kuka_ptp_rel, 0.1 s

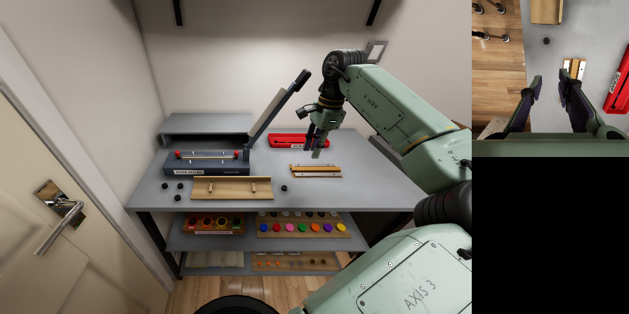R joints 72 108 -74 82 -73 108 -76, 699 -248 178, -1 1 -100, 100 4 -1, 31. Torso joints 617. Base. Head 0 38. Camera 242 1 509, 78 1 -62, 1 -100 0

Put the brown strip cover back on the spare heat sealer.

PTP_REL {A1 -3.40, A2 0.07, A3 -1.72, A4 -7.64, A5 -1.86, A6 0.17, A7 -4.68}
